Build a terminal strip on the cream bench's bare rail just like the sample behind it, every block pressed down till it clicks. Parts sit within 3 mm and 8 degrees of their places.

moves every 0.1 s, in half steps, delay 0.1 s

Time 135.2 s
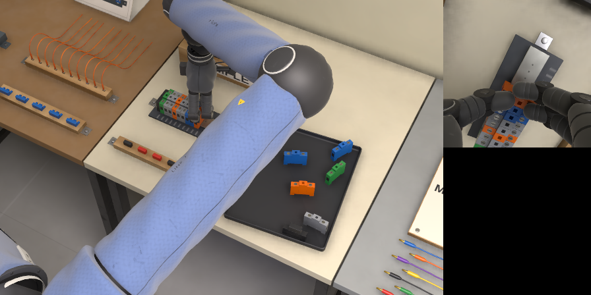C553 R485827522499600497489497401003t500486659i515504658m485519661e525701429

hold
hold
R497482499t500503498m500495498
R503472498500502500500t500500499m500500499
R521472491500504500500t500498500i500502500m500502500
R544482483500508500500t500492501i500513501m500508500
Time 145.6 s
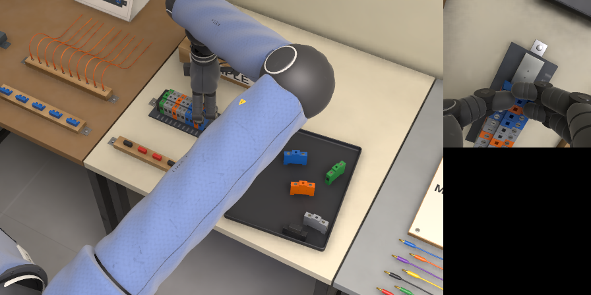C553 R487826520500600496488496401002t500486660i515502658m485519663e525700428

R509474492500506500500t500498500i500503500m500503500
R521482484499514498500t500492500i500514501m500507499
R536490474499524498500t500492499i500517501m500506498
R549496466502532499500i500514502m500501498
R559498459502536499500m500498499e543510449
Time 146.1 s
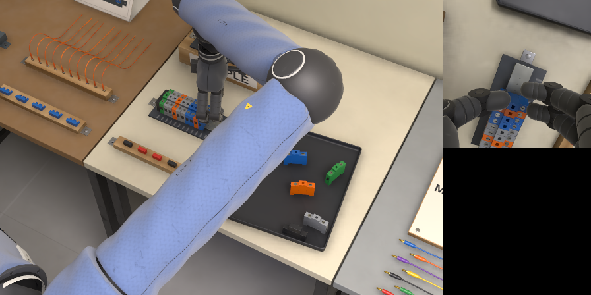C553 R491822517500600496479496402016t500480659i515513658m485523662e528698424

R559498459502538499500e540508451
R558498460501538497500e536510453
R558498460501538497500e529496453
R558498460502538499500e520482454
R559494459502538499500e524486452
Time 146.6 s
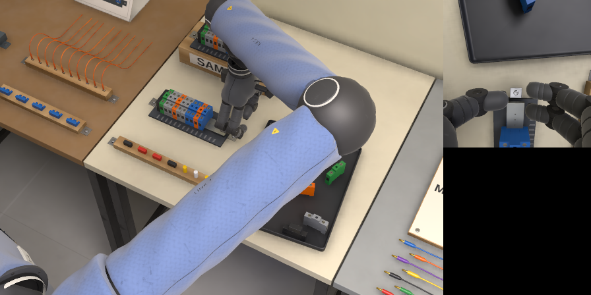C553 R508822507500600497448498415021t500477658i515520660m485522661e538699410

R557498459502536499500e531508452
R559500459502536499500e534516450
R562498460502538499500e531516449
R559496459500538500500e528514451
R559498459500538500500
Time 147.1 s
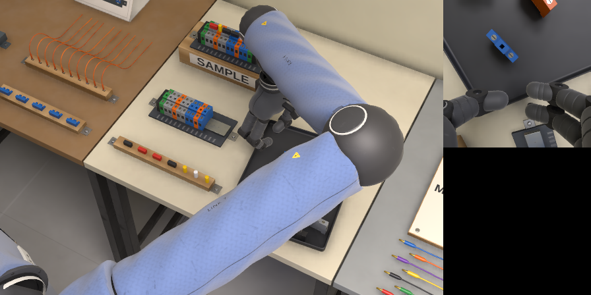C553 R524822497500600499422499437021t500477658i515520660m485522661e546698396

R556498461502536499500
R549498466501532497500
R538498473499524498500
R521502484500514500500
R507506493500506500500
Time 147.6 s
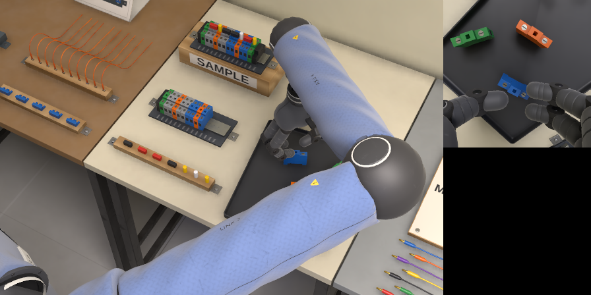C553 R539822487499600500407499464021t500477658i515520660m485522661e552702384

R501504497
hold
hold
hold
R498504501500502500500
R498510501
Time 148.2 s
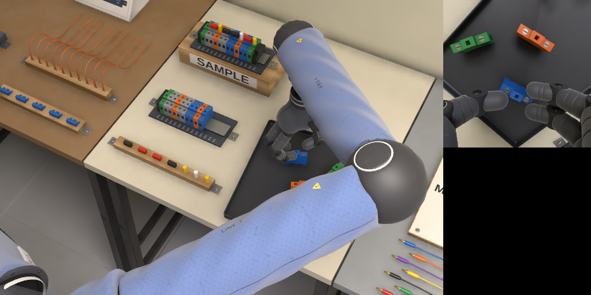C553 R540823486499600500406499465021t500477658i515520660m485522661e553703383

R498516501
R498516501
R496514500
R496512500
R497506499
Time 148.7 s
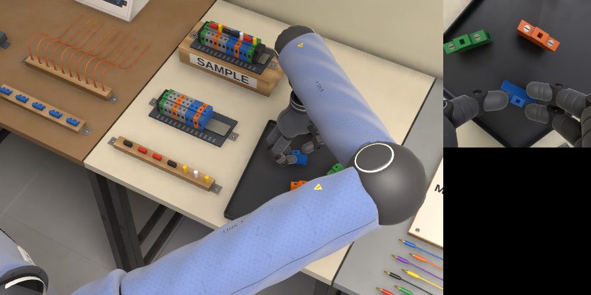C553 R540827487499600500406499466021t500477658i515520660m485522661e553705384

R497504499
hold
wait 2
Rt500506500i500495500m500495500
hold
Ri500495500
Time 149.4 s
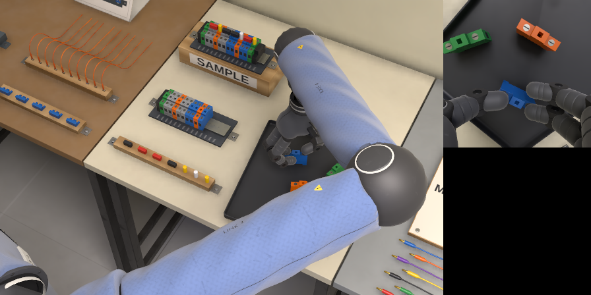C553 R539828487499600500406499466019t500479658i515520660m485520660e554706384

Rt500498500i500495500m500496500
R497500499i500495500m500500501
Ri500495500
Rt500499501i500495500
Ri500495500
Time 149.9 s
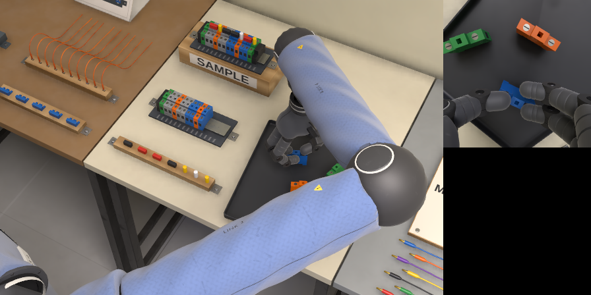C553 R539828487499600500406499466011t500480658i515511660m485516659e554706384

Rt500502500i500500499m500499500
Rt500504499i500500499m500497499
Rt500506498i500499498m500496498
hold
R497498499t500506498i500497499m500494498
R497492499
R497486499m500493498e497492502
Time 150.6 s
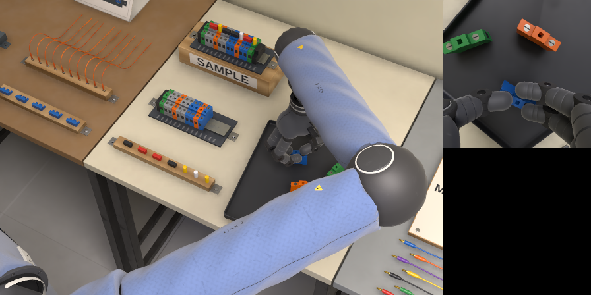C553 R540828487499600500406499466006t500483658i515506658m485517660e554706384

R497480499t500506497i500498500m500492497
R496464500
R496444500
R490438506499494498500i500499500m500491496
R478450514499488498500
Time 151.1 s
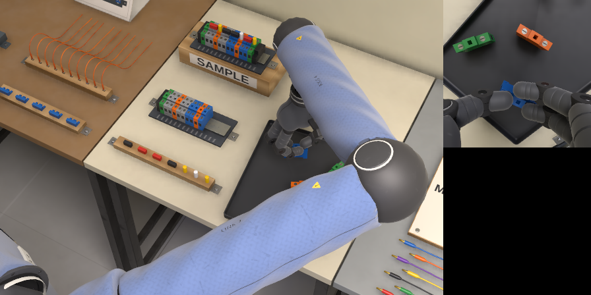C553 R540819487499600500406499466005t500483658i515504658m485517661e552702383

R463470524500478500500
R453486530500470500500e481484536
R445496533498466501500
R442498535498464501500
R440498536500462500500
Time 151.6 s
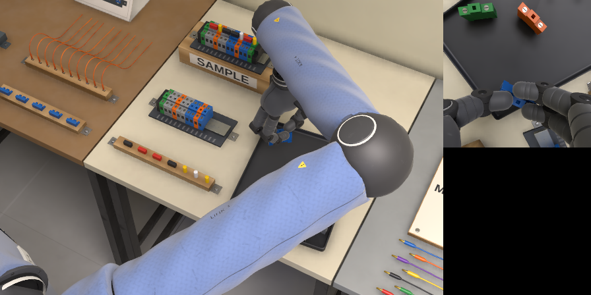C553 R531814492500600499415500447005t500483659i515504658m485517661e548696389

R440498536500462500500
R440496536501462502500
R442496535501464502500e472490544
R442498535501462502500
R442498535500462500500
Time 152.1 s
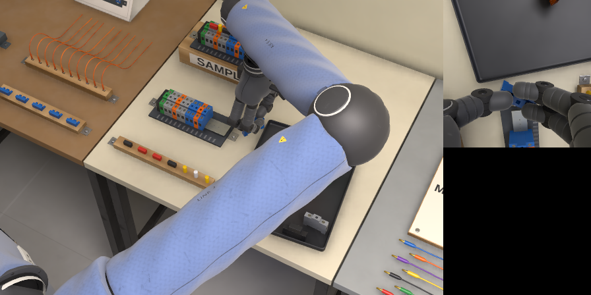C553 R514814503500600499440499420005t500483659i515504658m485517661e541693401

R441496538498462501500
R441496538499464503500
R440500536501464502500
R442506535501464502500
R448518531500466500500
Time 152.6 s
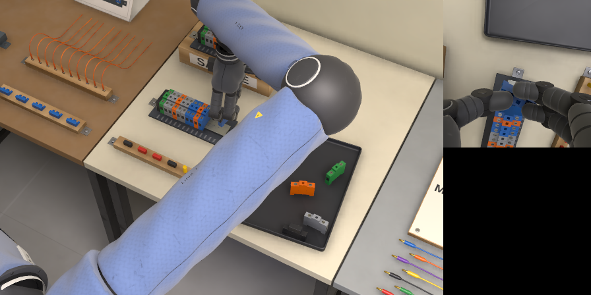C553 R499815512499600498470498405005t500483659i515504658m485517661e532691413

R455534526500472500500e474514545
R469540518500480500500
R482530509501490502500m500490496
R492516503
hold
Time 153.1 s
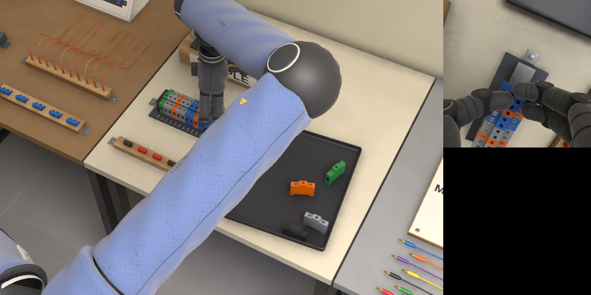C553 R491822517499600498488498401005t500483659i515504658m485517661e527693423

R497498499502500499500
hold
hold
R492500503496500498500
R487504506492498495500
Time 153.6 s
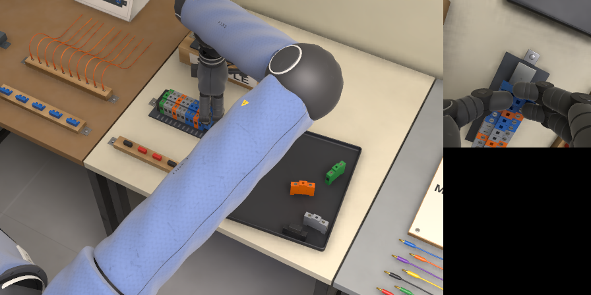C553 R491823517499600498488498401005t500483659i515504658m485516661e527694423

R487506506492498495500
R493508504
R498510501
R497512499
R497512499
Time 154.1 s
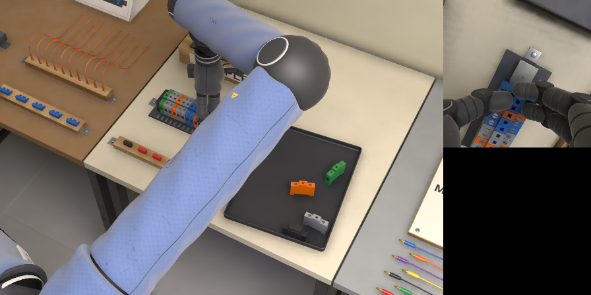C553 R490826518501600494489494401005t500483659i515504658m485516661e523695428

R496512500
R497516499
R497518499
R497518499
R497516499
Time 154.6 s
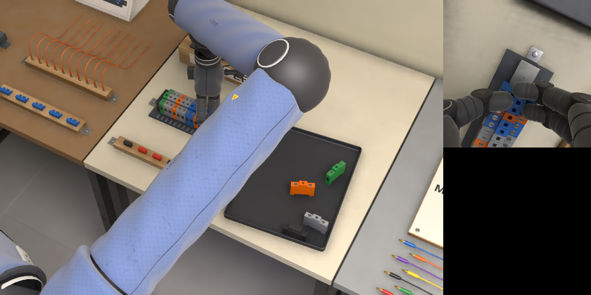C553 R490827518501600495489495401005t500483657i515504658m485517660e524696428

R497508499
R497500499
R497494499
R497490499
R497490499
hold
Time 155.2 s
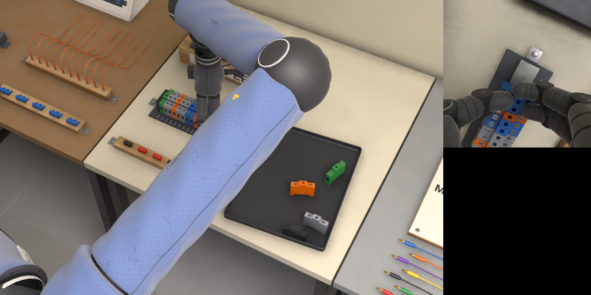C553 R490827518501600494489494401004t500483658i515504658m485517662e524696428

R497492499t500507497m500491495
hold
R497492499t500506497i500499500m500493496
R499484498t500502499m500497499
R506476494500502500500t500499499i500501500m500501500
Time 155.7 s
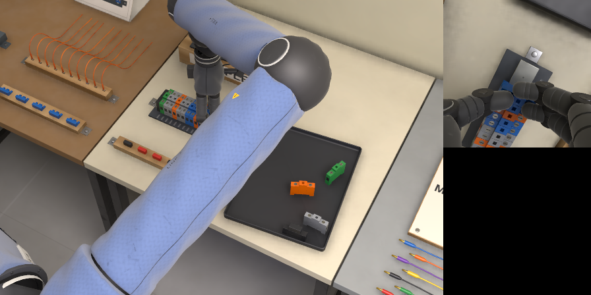C553 R490826518501600494489495401004t500484660i515504658m485517662e523695428

R525474484500504500500t500497499i500503500m500502500
R548482471500506500500t500491500i500515501m500508499e524490463
R571492459500508500500t500494500i500516502m500505499e537494450
R585496450502510499500t500497500m500503499e548500438
R591498446503512501500i500506501m500500499e551504431
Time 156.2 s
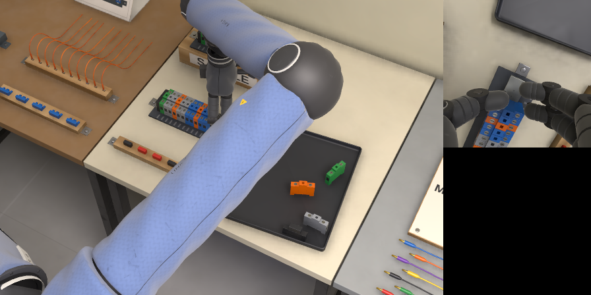C553 R497822514501600495486495401015t500478659i515512658m485520661e528692420

R593498445503512501500
R593498445502512499500
R591496446502512499500
R593498445502512499500
R593498445502512499500e534506435
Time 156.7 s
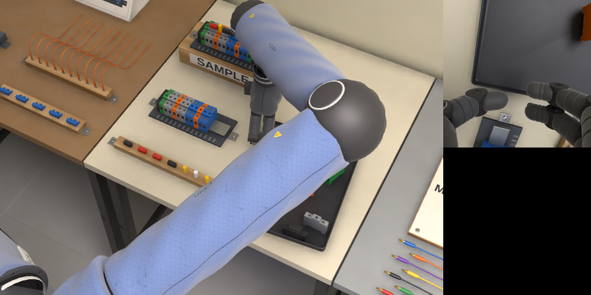C553 R524822499501600497475497403021t500477659i515521660m485521660e541693401

R591498446502512499500e531506437
R591496446502510499500e528506439
R593498445502510499500
R588498448502512499500
R576498456500510500500
